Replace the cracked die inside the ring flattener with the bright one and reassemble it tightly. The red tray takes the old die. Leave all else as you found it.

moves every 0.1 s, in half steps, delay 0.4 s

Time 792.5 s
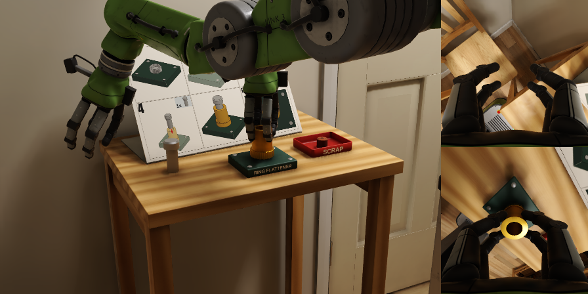C520 R519592528500600500546500589022t519481645i518519645m482518645r482481645e578521478 L436582493459591511526500596050t518533647i518467647m482467647r482533647e508525425

R503498500500562500500i501470485m501471486r501530485
Ri501470485m501471486r501530485
Ri502470485m502471486r502530485
R503498500500500500500i502470485m502471486r502530485
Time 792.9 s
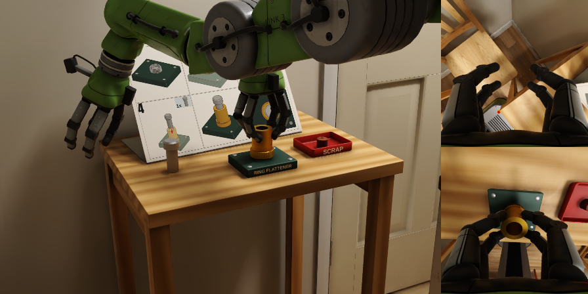C520 R519592528500600500595500530022t519481645i518519645m482518645r482481645e578518478 L436582493459591511526500596050t518533647i518467647m482467647r482533647e508525425

Ri502470485m502471486r502530485
Ri502470485m502471486r502530485
R503500500t499516493i501477490m501478490r501523490
R503500500500502500500t500505498i500492497m500492497r500508497
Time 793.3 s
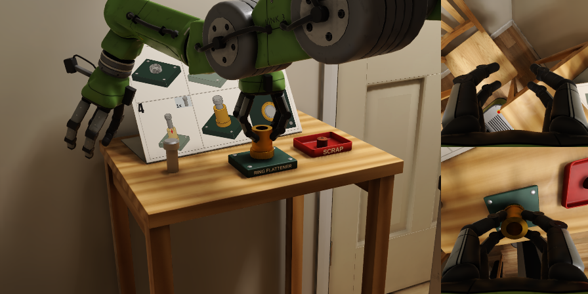C520 R519592528500600500598500520022t519481645i518519645m482518645r482481645e577518478 L436582493459591511526500596050t518533647i518467647m482467647r482533647e508525425

R503498500500504500500t500499500i500501500m500501500r500499500
R503498500500496500500t500499500i500501500m500501500r500499500
R503496500500482500500t500499500i500501500m500501500r500499500
R503496500500446500500t500499500i500502500m500502500r500499500
R501498499501408501500t500496500i500504500m500504500r500497500
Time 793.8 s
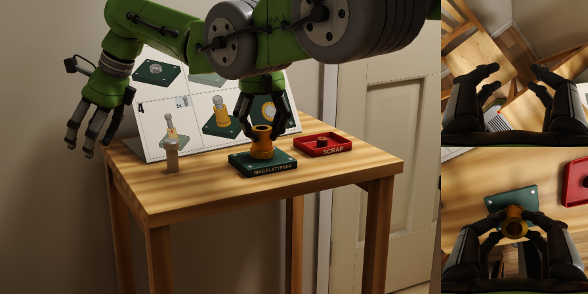C520 R519592528500600500598500518025t519479645i518520645m482520645r482480646e577517478 L436582493459591511526500596050t518533647i518467647m482467647r482533647e508525425

R501498499501392501500m500504500
R503498497500390500500i500502500
R504498498500390500500i500502500r500498500
R503500500500390500500t499499500m500502500
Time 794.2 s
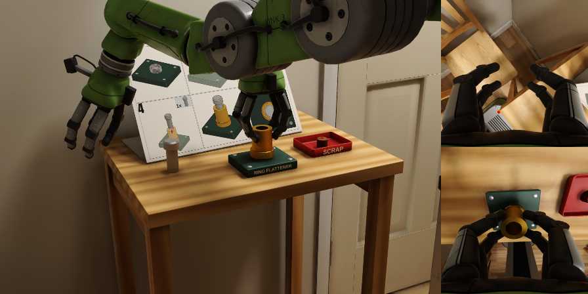C520 R519592528500600500584500555029t519477646i518522646m482522645r482476646e578519478 L436582493459591511526501596050t518533647i518467647m482467647r482533647e508525425

R501500499500390500500t499498501i500502501m500502501r500498501
R501498499500390500500i500502501m500502501
R501500499500390500500m500502501
R503498500500392500500r500499500
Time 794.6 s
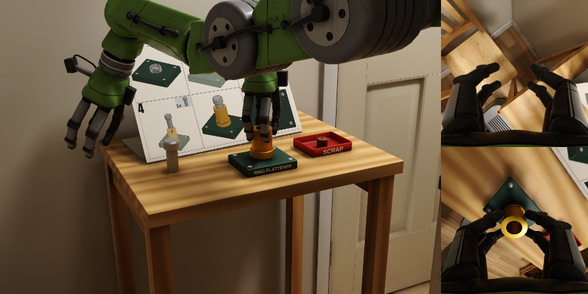C520 R519592528500600500516500599035t519474646i518525646m482525645r482474646e578522478 L436582493459591511526500596050t518533647i518467647m482467647r482533647e508525425

R503498500500390500500i500501500
R501498499500390500500
R501500499499390499500
R501500499500390500500
